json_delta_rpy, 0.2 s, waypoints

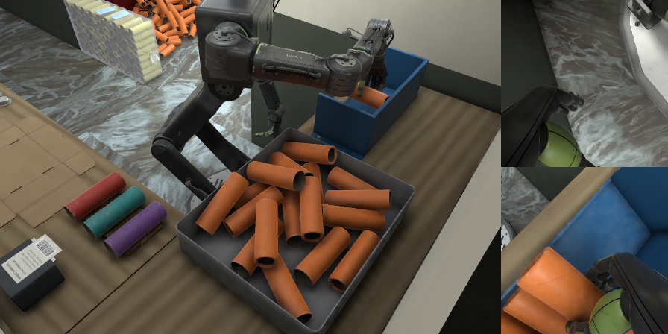R 438 52 908, -12 -56 -82, 32 76 -57, 48, tips 16 15 124, 21 77 125, 4 79 125, -13 80 122, -27 77 109. L 37 344 354, -68 15 -72, -73 -9 67, 96, tips 15 12 123, 21 -106 124, 4 -106 125, -13 -107 122, -28 -104 102. Base. Camera 360 -1117 1685, -19 68 -71, 97 26 -1

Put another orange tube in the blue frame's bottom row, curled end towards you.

{"right": {"position": {"x": 6.3, "y": 2.2, "z": -10.7}, "rotation": {"roll": 3.6, "pitch": -1.8, "yaw": -0.6}, "grip": 0.34, "thumb": {"thumb_x": -1.0, "thumb_y": 7.5, "thumb_z": -1.0}, "index": {"index_x": 0.0, "index_y": -4.0, "index_z": -0.5}, "middle": {"middle_x": 0.0, "middle_y": -2.0, "middle_z": -0.5}, "ring": {"ring_x": 0.5, "ring_y": -1.5, "ring_z": 0.0}, "little": {"little_x": -0.4, "little_y": -1.1, "little_z": 0.1}}, "left": {"position": {"x": 0.0, "y": -0.1, "z": 0.0}, "rotation": {"roll": -0.1, "pitch": 0.0, "yaw": 0.0}, "thumb": {"thumb_x": -0.1, "thumb_y": 0.0, "thumb_z": 0.0}}}
